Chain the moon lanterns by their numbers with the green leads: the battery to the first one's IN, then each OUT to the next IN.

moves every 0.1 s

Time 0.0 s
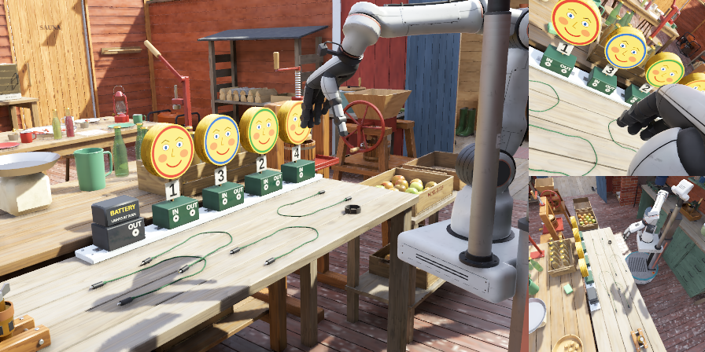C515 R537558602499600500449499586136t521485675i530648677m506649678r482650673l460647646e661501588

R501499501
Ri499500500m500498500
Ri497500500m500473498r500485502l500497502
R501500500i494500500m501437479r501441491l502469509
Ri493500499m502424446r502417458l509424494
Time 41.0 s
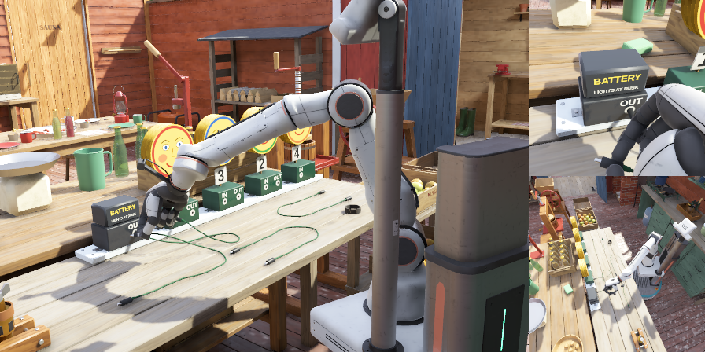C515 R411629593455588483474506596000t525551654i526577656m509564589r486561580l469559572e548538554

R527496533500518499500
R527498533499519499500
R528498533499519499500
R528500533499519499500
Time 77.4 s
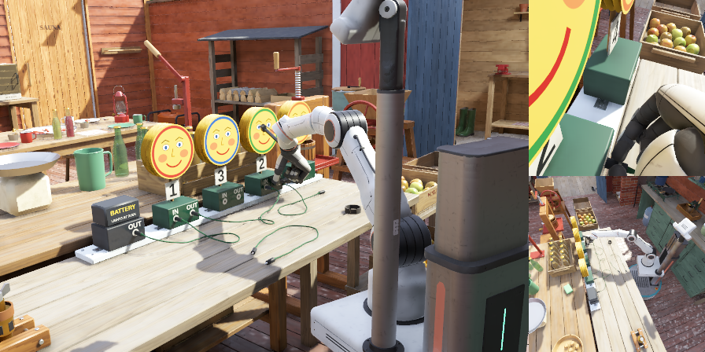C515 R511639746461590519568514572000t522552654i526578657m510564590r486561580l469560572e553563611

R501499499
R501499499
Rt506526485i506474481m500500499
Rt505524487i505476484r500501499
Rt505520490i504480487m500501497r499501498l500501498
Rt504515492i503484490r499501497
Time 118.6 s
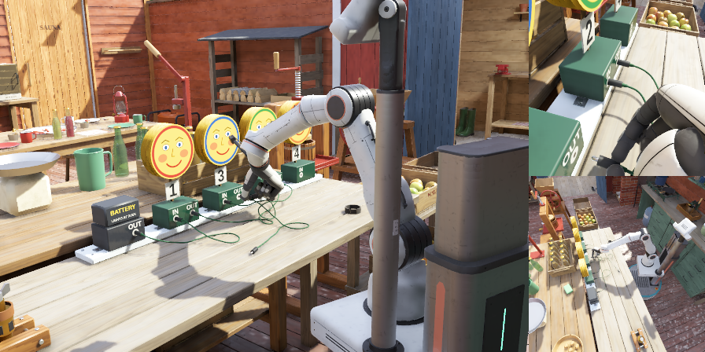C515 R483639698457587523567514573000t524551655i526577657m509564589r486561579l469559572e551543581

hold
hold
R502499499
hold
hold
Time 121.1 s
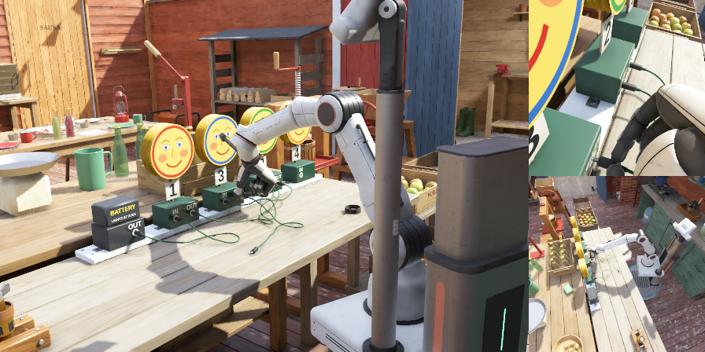C515 R478638702463591518567514573000t524551655i527578657m509564590r486561581l469559573e546548587

R496498503t502517491i503482489
R496498503500500500500t504520490i504479487
R495498503t504523488i504477485
R494498503t506525486i506475483r499501499
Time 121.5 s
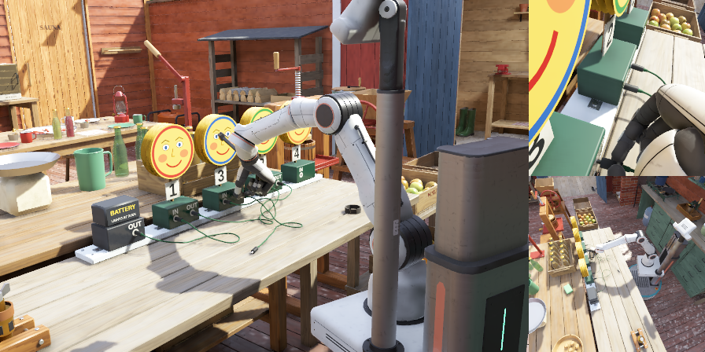C515 R476637703463591518568514572000t523552655i526578658m509564589r486561580l469560572e545549588

R494498503t506528484i506472480
R494497503t507529483i507471479
R493497504
R492497504
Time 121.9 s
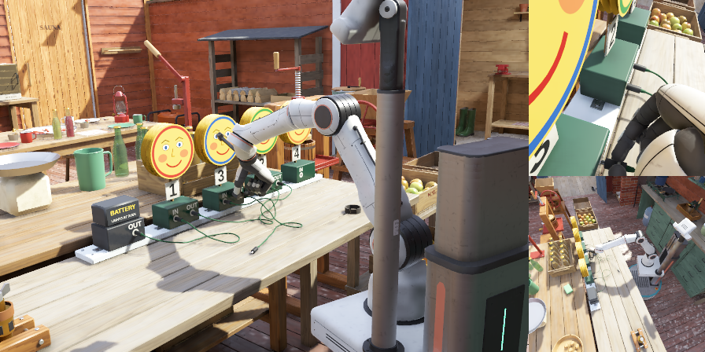C515 R475638704463591518568514572000t522552655i526578658m509564589r485561579l468560572e544550589

hold
hold
hold
hold
R494497502
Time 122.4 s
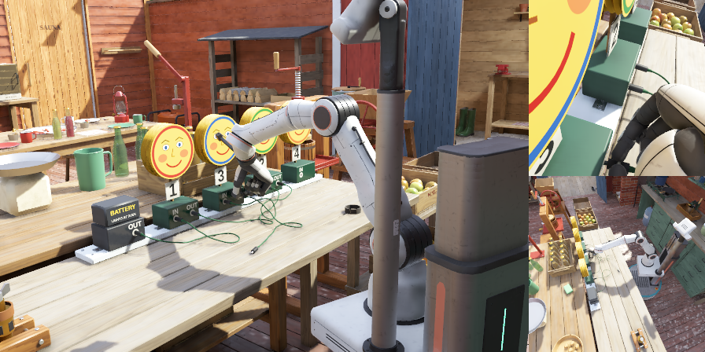C515 R475638704463591518568514572000t521553655i526578658m509564589r485561579l468560572e543550589

R493497503
R493497502
hold
hold
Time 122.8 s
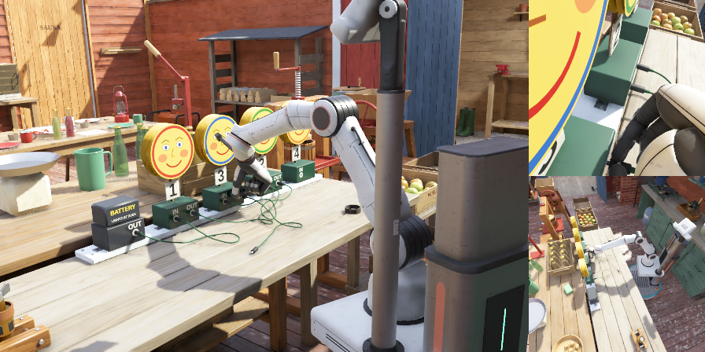C515 R474638705463591518568514572000t522553655i526578658m509564589r485561579l468560572e543551590

R495496501
hold
hold
R499497499
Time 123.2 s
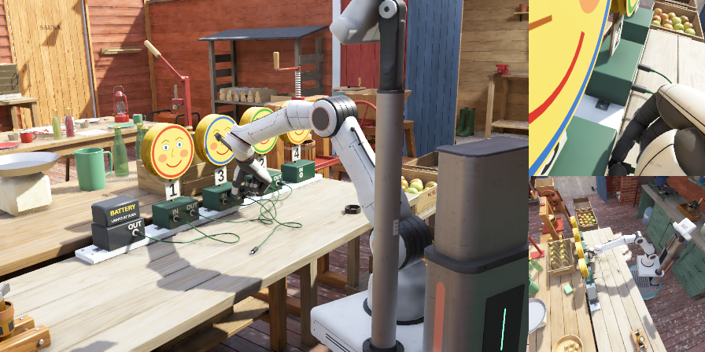C515 R474638705463591518568514572000t522553655i526578658m509564589r485561579l468560572e543551590

R501497498
R502498497
R503498497
hold
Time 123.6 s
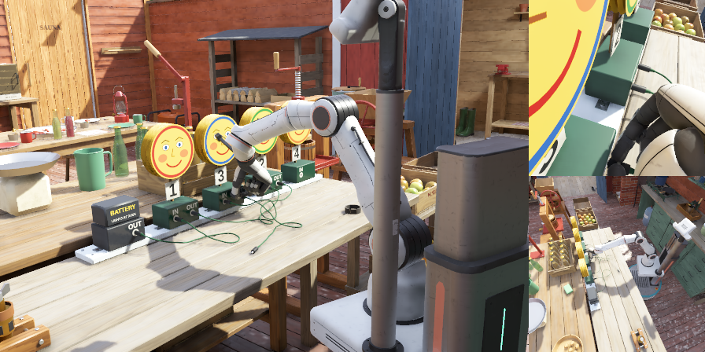C515 R474638705462591518568514572000t523553655i526578658m509564589r485561579l468560572e543551589

hold
Rt502515492i503484490
R501498498t499500500i500499500
R502498497t500499500i500501500
R503498496t500498500i500502500
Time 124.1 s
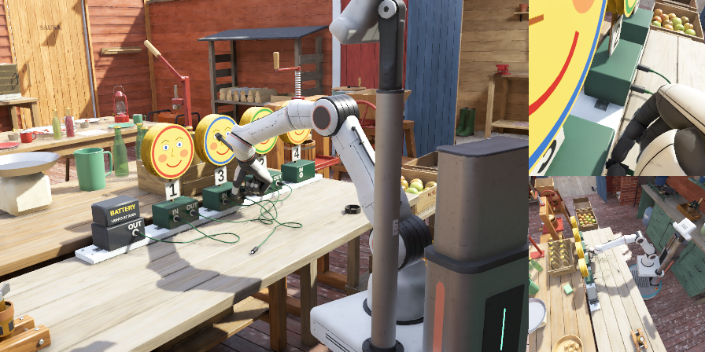C515 R474638705463591518568514572000t523552655i526579659m509564589r485561579l468560572e543550589

R504498496500501500500t500498500i500502500
R504498496500502500500t500497500i500503500
R503499497t501493500i499508499m500499506r500498505l501498504
Rt501496500m500498510
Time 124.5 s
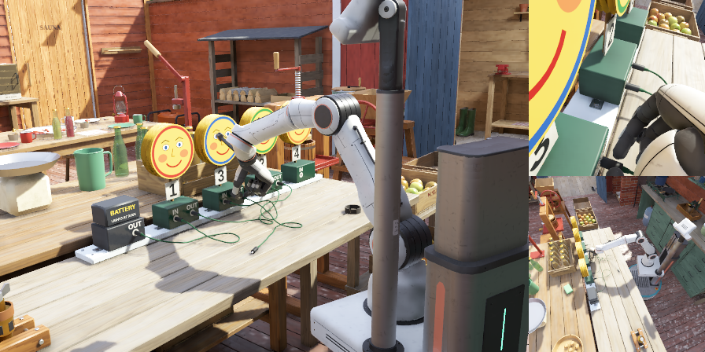C515 R476638703463591519569514571006t523546655i525585658m509563593r485560582l469558574e544549588

Ri499504499m500498511r500497509l501497508
Rm499500508r500499506l500499505
Rt501506499i501496499m499500506r500498508l501498507
R502498499t501507499i501494499l501499505
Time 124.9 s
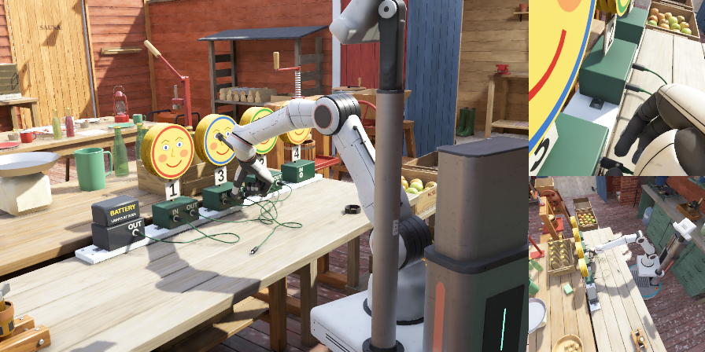C515 R476638703463591518569514571003t524549655i525586657m509561604r486557592l469555583e544549588

hold
Ri500495500r500500501
R501499499t500497500i500495500
Ri501495500
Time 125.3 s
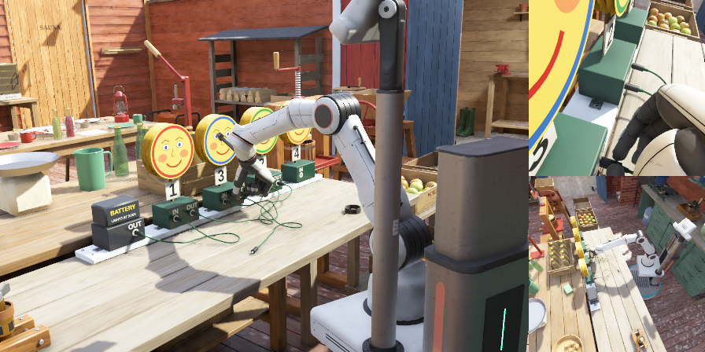C515 R476638703463591518569514571000t525550654i526580657m509561605r486557594l469555585e544549588

Rt500499500i500499499
Rt501508497i501494496m500501499r500501498l501500498
Rt502518492i503485491m500500496r500500496l501501496
Rt503526486i505476484m500500495r500500496
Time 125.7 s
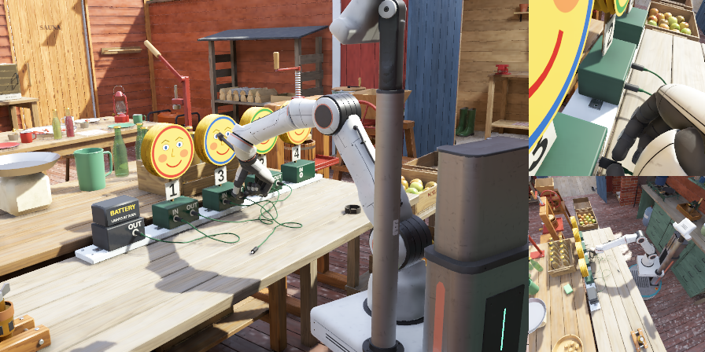C515 R476638703463591518569514571000t525552654i527579657m509562602r486557591l470556582e544549588

Rt504528484i505474482m500500495r500500496l501501496
Rt504529483i505472481m500500496r500500496l501501496
Rm500500496r500501496
R499499501m500500496r500501496l500501497
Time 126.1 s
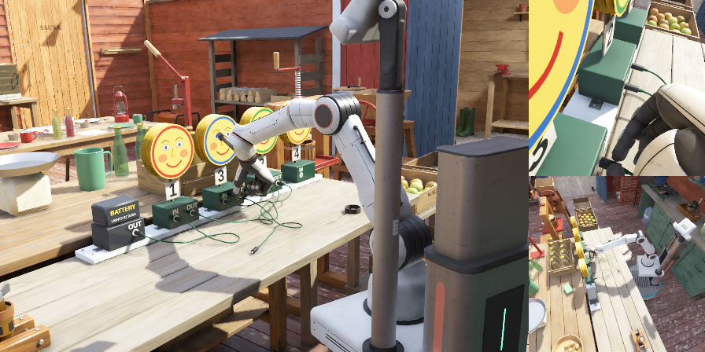C515 R476637703463591518569514571000t524552655i526579657m509562596r486558586l470557577e544549588

R498499501m500500496r500501496l500501497
R497499502m500500496r500501496l500501497
R496499503m500501496r500501497l500501497
R495499503
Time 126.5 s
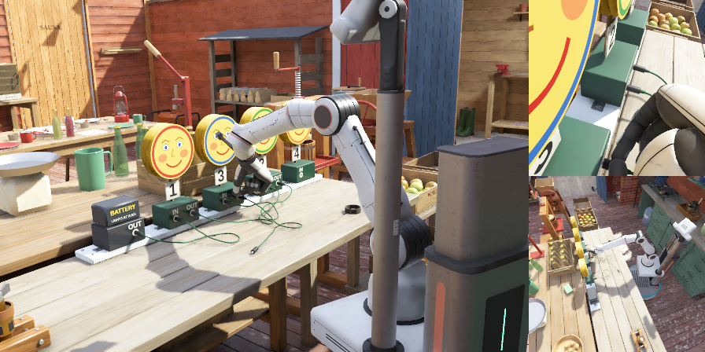C515 R475637704463591519569514571000t525558652i527572653m509562591r486559581l469559573e544550588

R497501502t504524486i504479486m500502498r499502498l500501498
R498500502
R498499502m500501499r499502499
Rt504525486i504479486
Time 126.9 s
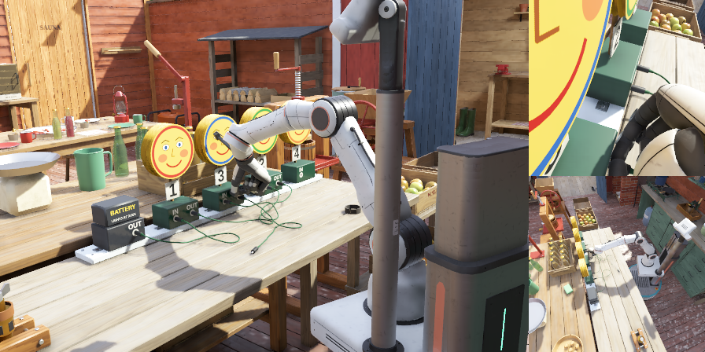C515 R473637705463591518569514571000t525558652i528572653m509564589r485560580l469559572e542551590

R501500500i504478486r500501499
hold
Rt504521488i504481488m500501497r500501497l500501498
Rt503517490i503485491m500501496r500501497l500501497
Rt502512493i502490494r500501497l500501498
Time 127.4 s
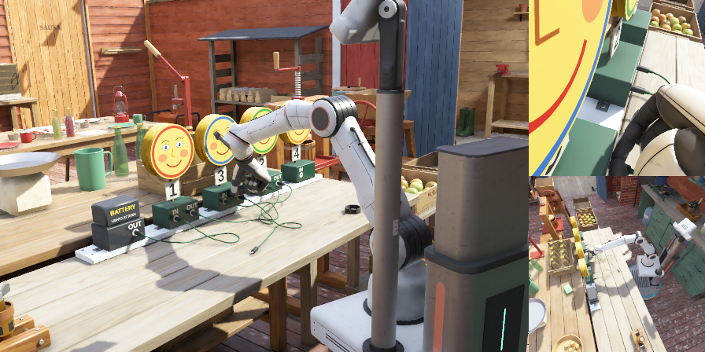C515 R473637705463591519569513571000t524558653i527572654m509565586r486561577l468561570e542551590

R501499499t502507495i502494496m500501497r500501497l499501498
Rt501503498i501499499m500501497r500501497l499501498
Rt500498500i500503501m500501497r500502498l499501498
Rt500496501i499505502m500499502r500501502l501499502
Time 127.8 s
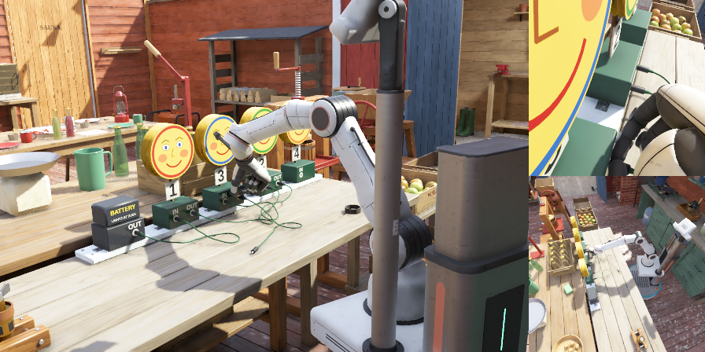C515 R473637705463591519569514571000t524556653i528574654m509565583r486562575l466562567e542551590

Rm500498507r500499506l503497506
R502498500r500498504l502498504
R505496497t500496501i499505502m500499508r500496504l502497506
R508493492t499488502i497514502m500497510r500498508l500498504
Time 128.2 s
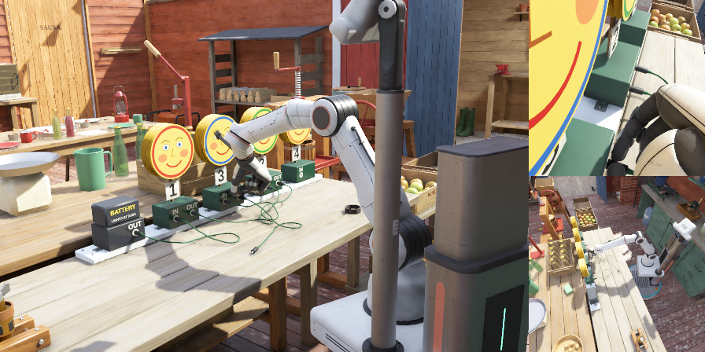C515 R474636704463591519569513571000t524553653i527578656m509563591r486559580l469559573e543550589

R512489487501500500500t499484501i497518501m500499512r500498512l500499507
R515487483t500487500i498514500m500499510r500499510l500499505
R518486477502500499500m500501506r500499506
R520485471503500499500t500498500m500500503r499500503l501500502
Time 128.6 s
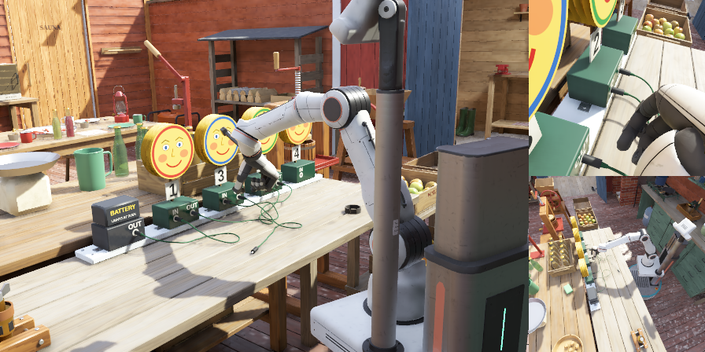C515 R481631696463591521569511572021t524536654i524597657m509562605r486557593l469556580e549544582

R521485464505500499500l501500502
R521486460505500498500l501500502
R519488460505500498500t500501500i499499499l500500502
R518490464504500498500l500500502
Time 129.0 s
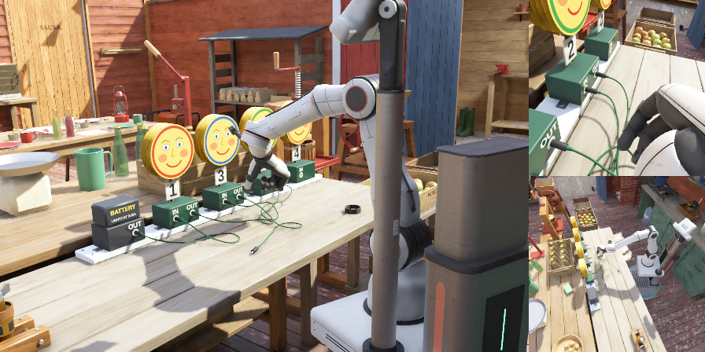C515 R490625680464589529569504573021t524537654i524596656m509562605r485557594l469557583e560536567

R516493469503500498500i500499500
R513495474502500498500l501499501
R509502481501500499500l501499501
R506507489501500500500
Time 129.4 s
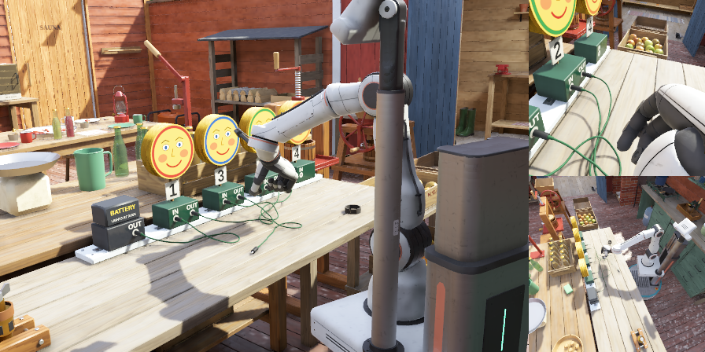C515 R495625671466588532569500573020t524537654i524596656m509562605r485557594l470556584e568534558

R503507495
hold
hold
hold
